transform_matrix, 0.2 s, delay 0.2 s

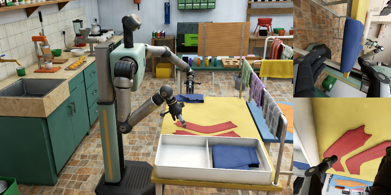R 422 -282 84, 42 2 -91, -33 94 -13, 106, tips 0 -21 144, 23 103 128, 0 103 129, -23 104 128. L 448 490 0, 1 -91 -42, 0 -42 91, 84, tips 0 52 145, 23 -51 147, 0 -50 147, -23 -51 147. Base. Camera 478 -1783 869, -16 91 -37, 99 16 -4
right matrix: -0.847 -0.328 0.417 0.422 -0.354 0.935 0.016 -0.282 -0.396 -0.134 -0.909 0.084; gripper: 0.106; thumb: 0.000 -0.021 0.144; index: 0.023 0.103 0.128; middle: 0.000 0.103 0.129; ring: -0.023 0.104 0.128
left matrix: 1.000 0.004 0.008 0.448 0.009 -0.416 -0.909 0.490 0.000 0.909 -0.416 0.000; gripper: 0.084; thumb: 0.000 0.052 0.145; index: 0.023 -0.051 0.147; middle: 0.000 -0.050 0.147; ring: -0.023 -0.051 0.147
base: 0.000 0.000 0.000

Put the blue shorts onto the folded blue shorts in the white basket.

right matrix: -0.847 -0.328 0.418 0.422 -0.354 0.935 0.016 -0.282 -0.396 -0.135 -0.908 0.084; thumb: 0.000 -0.022 0.144; index: 0.023 0.102 0.129; middle: 0.000 0.105 0.127; ring: -0.023 0.103 0.129
left matrix: 1.000 0.009 0.005 0.448 0.007 -0.329 -0.944 0.462 -0.007 0.944 -0.329 -0.005; gripper: 0.085; middle: 0.000 -0.051 0.147
